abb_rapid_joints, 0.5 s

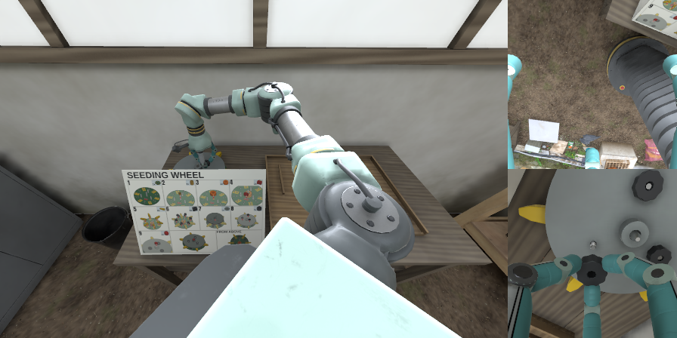R joints 91 45 -101 78 -116 95 -136, 572 -331 944, 0 0 -100, 76 -65 0, 26, tips 0 -21 146, 17 10 146, -19 11 146. L joints 117 35 -92 91 -114 129 -79, 497 191 1208, 0 0 -100, 0 -100 0, 142, tips 0 82 147, 71 -41 147, -71 -41 147. Torso joints 408. Base. Head -50 46. Camera 80 -61 1444, 44 -53 -72, -77 -64 0
T_ROB_R: MoveAbsJ [91.1,44.8,-101.4,77.8,-115.8,95.4,-135.5], vmax, fine, tool0;
T_ROB_R: g_MoveTo 25.6;
T_ROB_R: Set_thumb [0.0,-20.8,146.3];
T_ROB_R: Set_index [17.4,9.7,146.3];
T_ROB_R: Set_middle [-18.9,10.6,146.2];
T_ROB_L: MoveAbsJ [116.9,35.1,-92.0,90.6,-114.2,129.0,-78.8], vmax, fine, tool0;
T_ROB_L: g_MoveTo 142.1;
T_ROB_L: Set_thumb [0.0,82.0,146.6];
T_ROB_L: Set_index [71.1,-41.1,146.5];
T_ROB_L: Set_middle [-71.1,-41.0,146.5];
Set_torso [407.9];
Set_base [0.0,0.0,0.0];
Set_head [-50.0,46.0];

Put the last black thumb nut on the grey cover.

T_ROB_R: MoveAbsJ [91.1,44.2,-101.4,77.2,-115.6,95.3,-136.3], vmax, fine, tool0;
T_ROB_R: g_MoveTo 10.6;
T_ROB_R: Set_thumb [0.0,-13.6,143.6];
T_ROB_R: Set_index [6.5,3.7,140.8];
T_ROB_R: Set_middle [-8.0,4.7,141.4];
T_ROB_L: MoveAbsJ [116.8,35.1,-92.1,90.5,-114.1,129.0,-78.9], vmax, fine, tool0;
Set_base [0.1,0.0,0.0];
